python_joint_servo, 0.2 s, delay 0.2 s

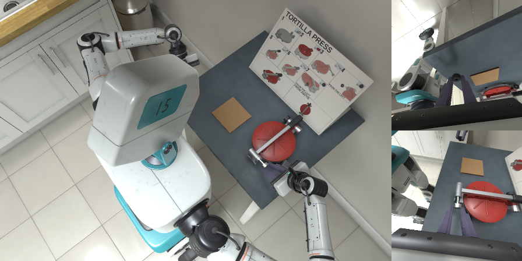R joints 71 68 -88 115 -74 56 -55, 385 -164 55, -2 58 -81, 100 3 0, 22. L joints 28 73 -37 107 -67 80 -84, 342 258 62, -18 -62 -77, 96 -27 0, 24. Torso joints 393. Base. Camera 17 -288 1241, 19 32 -93, 80 -60 -4
right.servo_j([1.247, 1.183, -1.535, 2.004, -1.286, 0.969, -0.965])
right.gripper.move(0.022)
left.servo_j([0.485, 1.276, -0.653, 1.865, -1.168, 1.402, -1.469])
left.gripper.move(0.024)
torso.move(0.393)
base.move(0.000, 0.000, 0.000)

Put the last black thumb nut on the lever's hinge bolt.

right.servo_j([1.254, 1.178, -1.538, 2.014, -1.305, 0.970, -0.937])
right.gripper.move(0.000)
left.servo_j([0.487, 1.277, -0.652, 1.866, -1.165, 1.405, -1.468])
left.gripper.move(0.000)
